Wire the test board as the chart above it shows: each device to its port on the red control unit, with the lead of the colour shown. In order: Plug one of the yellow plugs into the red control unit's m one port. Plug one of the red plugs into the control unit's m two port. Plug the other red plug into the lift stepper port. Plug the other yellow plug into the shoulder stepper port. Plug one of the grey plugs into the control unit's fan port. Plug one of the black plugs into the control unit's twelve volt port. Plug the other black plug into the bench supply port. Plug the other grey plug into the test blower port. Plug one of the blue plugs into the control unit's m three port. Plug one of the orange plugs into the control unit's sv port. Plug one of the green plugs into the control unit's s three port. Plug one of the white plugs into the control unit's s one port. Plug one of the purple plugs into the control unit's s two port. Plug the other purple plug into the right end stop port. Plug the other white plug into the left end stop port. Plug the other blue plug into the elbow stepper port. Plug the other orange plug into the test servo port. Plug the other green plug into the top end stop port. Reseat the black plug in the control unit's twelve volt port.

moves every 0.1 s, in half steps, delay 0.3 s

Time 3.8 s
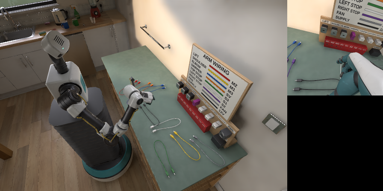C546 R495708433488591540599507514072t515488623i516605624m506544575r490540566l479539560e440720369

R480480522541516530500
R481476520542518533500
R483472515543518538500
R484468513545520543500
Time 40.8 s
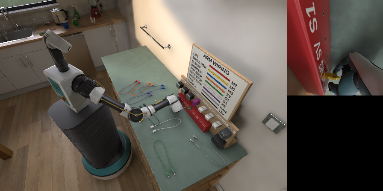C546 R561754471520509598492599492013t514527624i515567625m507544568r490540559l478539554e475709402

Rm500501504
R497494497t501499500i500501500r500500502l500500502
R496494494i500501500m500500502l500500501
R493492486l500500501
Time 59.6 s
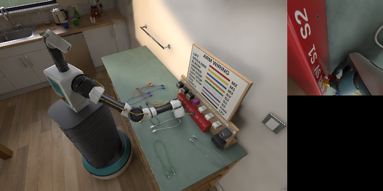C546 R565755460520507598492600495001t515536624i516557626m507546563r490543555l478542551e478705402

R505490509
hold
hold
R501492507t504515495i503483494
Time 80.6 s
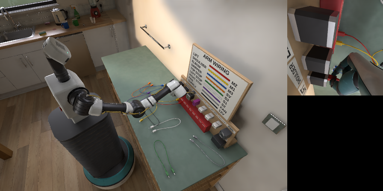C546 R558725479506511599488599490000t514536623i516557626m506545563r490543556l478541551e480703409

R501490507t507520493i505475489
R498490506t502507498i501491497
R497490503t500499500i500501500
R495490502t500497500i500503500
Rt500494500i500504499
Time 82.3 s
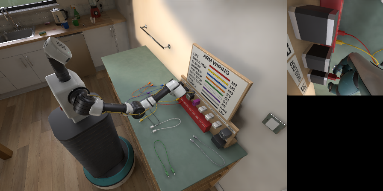C546 R558724479507510599488599491013t515527624i515568626m506542572r490541564l478540558e479705407

R481432464502496496500
R475432468506490492500
R468452467509480484500
R464480461513468475500
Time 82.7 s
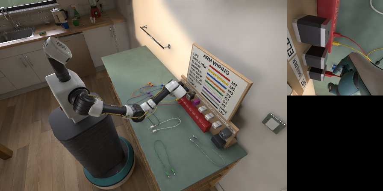C546 R556717472507510599489599491014t514526624i515568626m507543573r490541566l478539560e480707400

R461504458518460467500
R460516455520456463500
R460520455521456461500
R460520455522454459500
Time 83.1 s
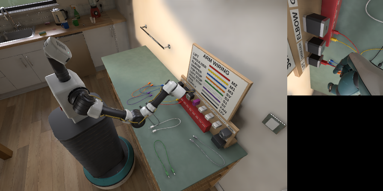C546 R549709465492504600503600496014t514526624i515568626m507543574r490541566l478539560e479710388

R460522457521454461500
R461520460521456461500
R459520459521454461500
R459520459521454461500
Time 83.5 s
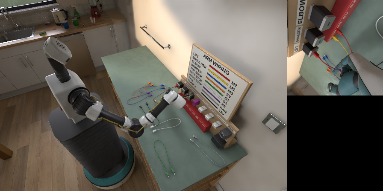C546 R540714455461497592529594516014t514526624i515568626m507543574r490541566l478539560e477712375

R459520459521456461500
R459518459520456458500
R458516461519456460500
R456516460521454461500
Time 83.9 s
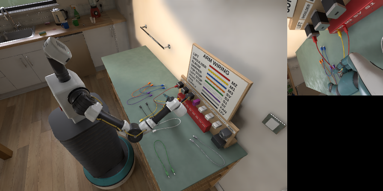C546 R531719446433500574545580541014t514526624i515568626m507543574r490541566l478539560e476711368

R456518460521454461500
R454518459521454461500
R454516461519454460500
R454514461519456460500
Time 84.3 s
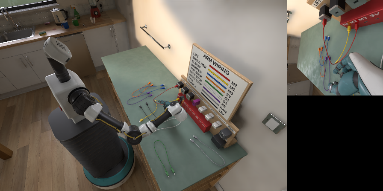C546 R521724437415513551548559565014t514526624i515568626m507543574r490541566l478539560e475711365

R452514460522454459500
R452516458521454461500
R452516460521456461500
R452514460521456461500
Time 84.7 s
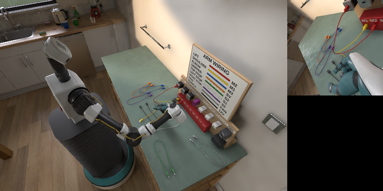C546 R512728428409533525537536586014t514526624i515568626m507543574r490541566l478539560e473711361

R451514457521454461500
R451516457521454461500
R450516459520456463500
R453514463517460466500
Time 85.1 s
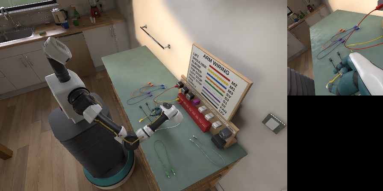C546 R501734418419559501511513599014t514526624i515568626m507543574r490541566l478539560e470711354

R461510468514468471500
R473506478510478481500
R485502489507488490500
hold
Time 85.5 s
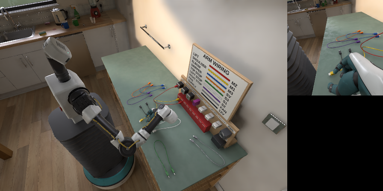C546 R493738410438578489484502599014t514526624i515568626m507543574r490541566l478539560e466708343

R497498501
hold
hold
hold
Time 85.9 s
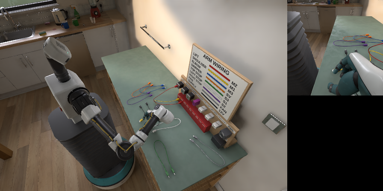C546 R491739408442581488479500598014t514526624i515568626m507543574r490541566l478539560e465706341

hold
R500498500
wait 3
B499499504
B497495515
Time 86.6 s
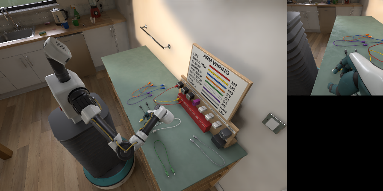C546 R492739408442581488479500598014t514526624i515568626m507543574r490541566l478539560e465706341

B495489529
B493484544
B490480557
B489476565
B488474570
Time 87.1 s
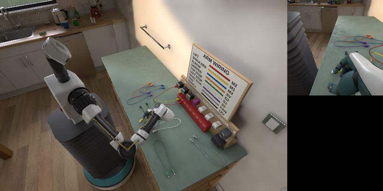C546 R492739412443581484473500596014t514526624i515568626m507543574r490541566l478539560e472706343

B489475570
B489477566
B490479559
B492482549
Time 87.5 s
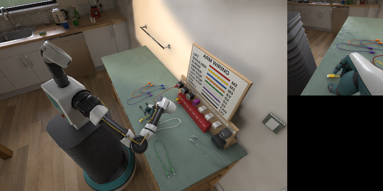C546 R495739422447581474455500589014t514526624i515568626m507543574r490541566l478539560e489706352

B494487536
B497493521
hold
hold
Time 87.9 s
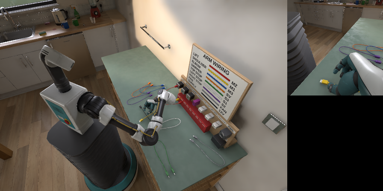C546 R495739432452581465441500580014t514526624i515568626m507543574r490541566l478539560e500706361

hold
hold
R501498498
hold
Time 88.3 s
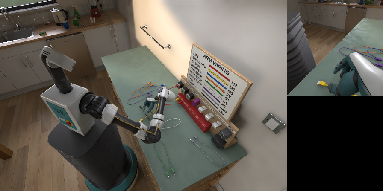C546 R495739434453581464439500579014t514526624i515568626m507543574r490541566l478539560e501706362

hold
hold
R491508496
R484522491
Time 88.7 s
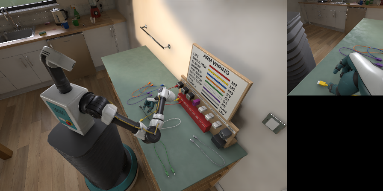C546 R495739434453581464439500579014t514526624i515568626m507543574r490541566l478539560e501706362

R474544485
R465560481501498498500
R461566479
R465564481
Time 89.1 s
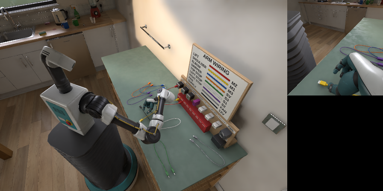C546 R493742433453581464439500579014t514526624i515568626m507543574r490541566l478539560e499708360

R475554487
R486540492
R493526497
R496516498
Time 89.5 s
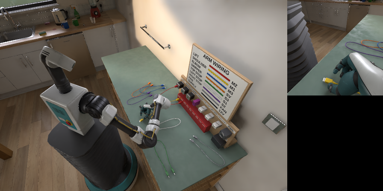C546 R486756429454581464438500578014t514526624i515568626m507543574r490541566l478539560e492714357

hold
hold
Rt500499500
hold
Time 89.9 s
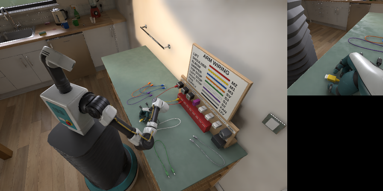C546 R485762428454581464438500578014t515527624i515568626m507543574r490541566l478539560e490717357

hold
R497500501t500504500i501494500
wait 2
R498500499499500502500t499504500i500494500
Rt499504500i500494500
Rt499504500i500494500
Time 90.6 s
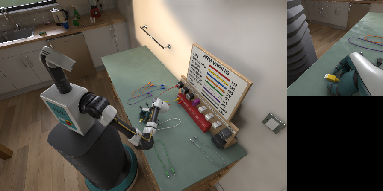C546 R485762428454581464438500578009t516529624i516563626m507543574r490541566l478539560e490717357

Rt499505500i501493500
Rt499505500i501493500
Rt499507498i501492497
Rt500518493i503481491m500500498r500500498l501501498
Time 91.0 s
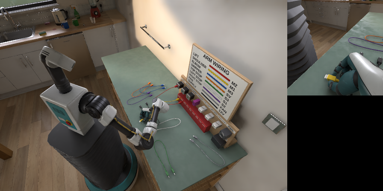C546 R485762428453581464438500578004t516532625i516558626m507543574r490541566l478539560e490717357

Rt502529487i506472484m500500497r500500497
Rt502531486i506471484m500500497l501500497
Rt502531486i506471485m500500497r500500497l501500497
R496496500m500500497r500500497
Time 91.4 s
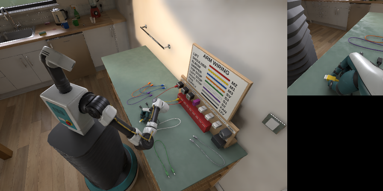C546 R485762428453581463438500578001t516533624i516555626m507543573r490541565l479539559e490717357

R496490500m500500497l500500498
R497474501t502527489i505473487m500500497r500500497l500500498
R501452503499500497500t502518494i504480492m500500497l500500498
R508432508496506494500t502513496i503485494m500500497r500501497l500501498
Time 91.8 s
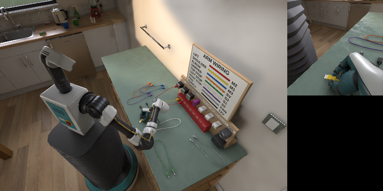C546 R485761428453581463438500578000t515535624i516556626m507543569r490540561l479539555e490716357

R517420516489516489500m500500497r500501497l500501498
R529418525485528485500l500501498
R540430534481540479500m500501498r500501498
R546446541476548475500l500501499
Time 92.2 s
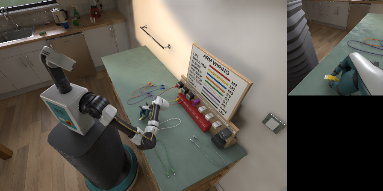C546 R486751429455581463440503580001t515534624i516556626m507543566r490541558l479540553e497707354

R548464542475550477500m500501499r499502499
R548478542477552477500t503518494i502482493
R550486541479554478500t503521492i502479491
R546492539483554480500t503524491i502476489
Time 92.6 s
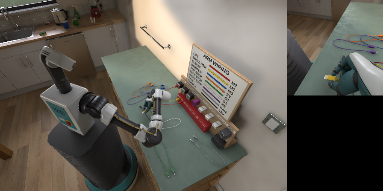C546 R495739436457582463467524592002t516533624i518556626m507544563r490542556l478541551e502701357

R545494538484556480500t504526489i502473486
R543494538484558480500t505529487i503471484
R539496536486556481500t506530487i505470484
R539496536488558482500
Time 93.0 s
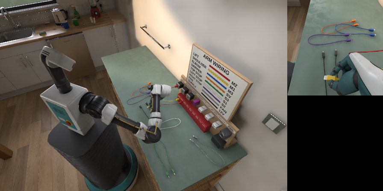C546 R506736444455583468508539592001t515534624i518556626m507545563r490543556l478542551e500708365

R537496535490558483500
R536498533490560483500
R532500531492558484500
R531500530494558482500
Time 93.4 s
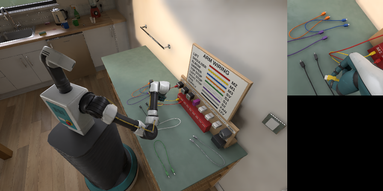C546 R515736452454587480549544576001t516534624i516555626m507545563r490543556l478542551e494717377

R531498530496558483500
R529498530499560482500
R526500526500560480500
R524500525501558481500
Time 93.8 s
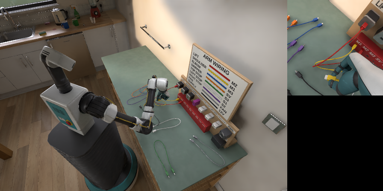C546 R523736459458591494580539546001t516534624i516555626m507545563r490543556l478542551e487723392

R521498526504558480500
R520492526504558480500
R516484524507558479500
R513472525509556478500
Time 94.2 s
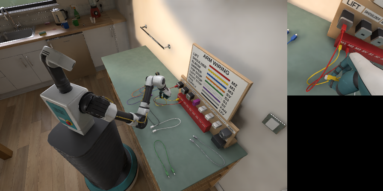C546 R530736466473595512596527503001t516534624i516555626m507545563r490543556l478542551e478726404

R510462524510556476500
R508452523512556472500t503531486i507469483
R504446521514554471500
R502454516511540479500
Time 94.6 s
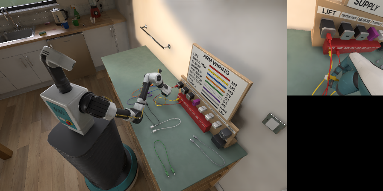C546 R535732471492597524594515470001t516534624i516555626m507545563r490543556l478542551e471725416

R500474506505520489500t503528488i506472486
R500492500502506496500t503525490i505474488
Rt501517494i503482493m500501499l500501499
Rt502515495i503484494
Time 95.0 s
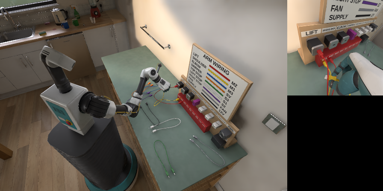C546 R537723475517594530581504441001t515534624i516555626m507545563r490543556l478542551e466722424

Ri503483494
R497482503503510493500
R498458510510530482500
R496440514515542474500
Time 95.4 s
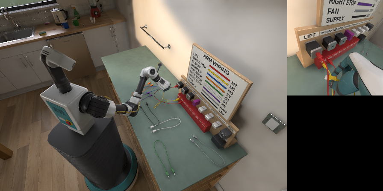C546 R537723475518594530580503440002t515534624i516556626m507546562r490543556l478542550e466722424

R494438515518544473500
R493448512515536476500
R494462508510524482500
R496478505507512490500
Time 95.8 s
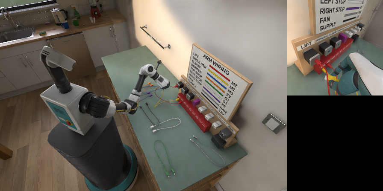C546 R538714477540587530563498422002t515534624i516556626m507546562r490543556l478542550e463719431

hold
Rt502518494i504480492m500499501l501499501
Rt502522493i504477490
Rt503524491i504474488
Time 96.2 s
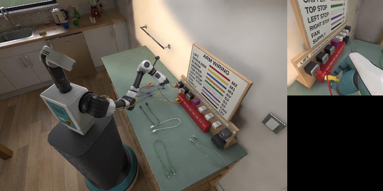C546 R538709479550581529553497415002t515534624i516556626m507546562r490543556l478542550e461716434

Rt504527489i503471485
Rt506531486i505467482 B501502495
B504506481
B508512464
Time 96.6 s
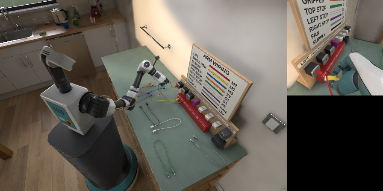C546 R538709479550581529553498415001t513534624i517556626m507545563r490543556l478542551e461716434

Rt505532486 B512517450
Rt505529488i505470485 B514518445
Rt504521493i504477491m500501499l500501500 B513517447
Rt504516495i502482493 B510514458
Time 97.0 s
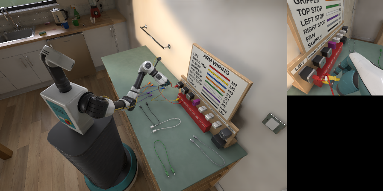C546 R543708469553581524545498411000t513535624i517556626m507545563r490543556l478542551e461716432

B505508476
hold
hold
hold
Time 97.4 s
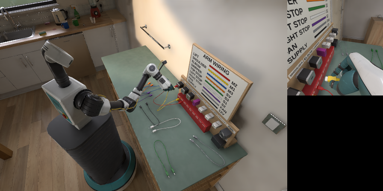C546 R547709457556581518534497406002t512533625i516555626m507546562r490543556l478542551e463717429

hold
hold
hold
hold
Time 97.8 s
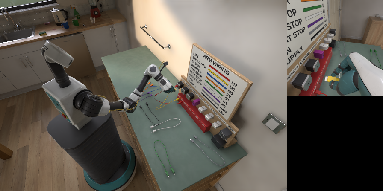C546 R548709455556581518533498406002t512533625i516555626m507546562r490543556l478542551e463717429

hold
hold
hold
R497508501
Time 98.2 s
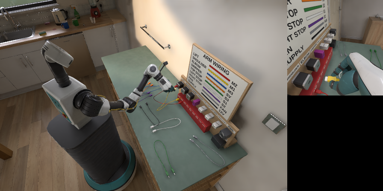C546 R548709456556581518533498406002t512533625i516555626m507546562r490543556l478542551e463716430

R497522503
R504542506
R511552509
R521550513
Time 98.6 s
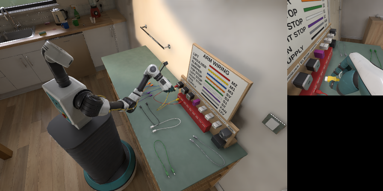C546 R548710456556581518533498406002t512533625i516555626m507546562r490543556l478542551e462717429

R524538515
R519520510
R512506507
hold
